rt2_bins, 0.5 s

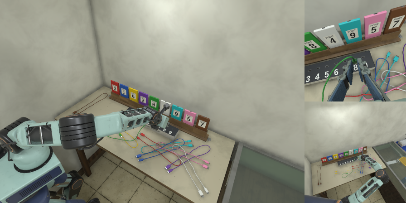R 648 -231 114, 64 14 -75, 22 -97 2, 15. Base. Camera 48 -673 865, 58 53 -62, 70 -72 3

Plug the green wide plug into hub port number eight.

0 128 128 128 128 128 128 255 128 128 128
